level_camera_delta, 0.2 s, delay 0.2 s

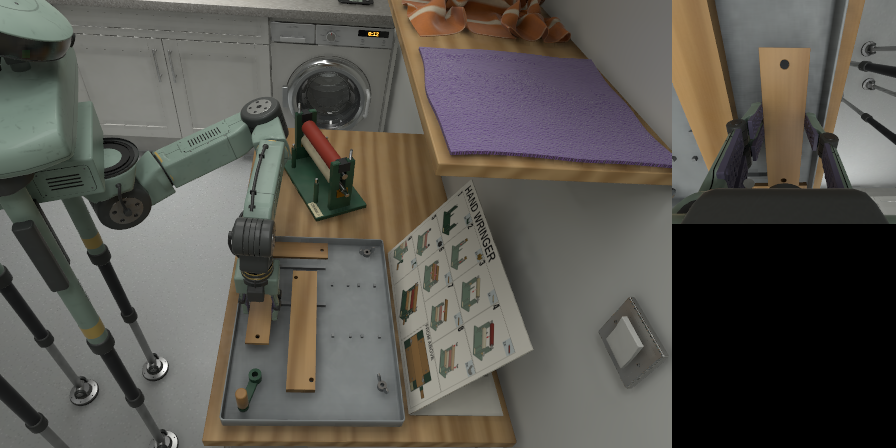R -109 843 566, -1 100 7, -100 -1 -1, 49. Base. Camera 890, 5 71 70, 100 -7 0

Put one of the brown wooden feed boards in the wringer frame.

R509457575499491494491 B500500500
